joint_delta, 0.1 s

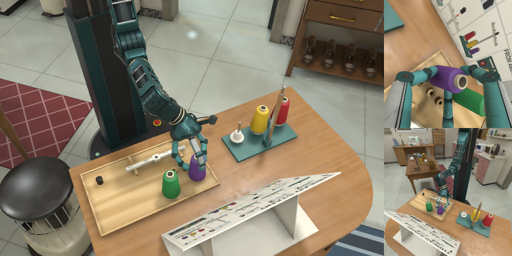R joints 15 21 75 39 -84 43, 616 -54 79, 64 -6 -77, 23 -93 27, 52, tips 0 -34 153, 31 18 152, -29 17 153. Torso joints 772. Camera 1064 -415 950, -50 38 -77, 59 81 1

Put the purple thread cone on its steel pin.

R500500507500495504483t500509497i490494497m509495497
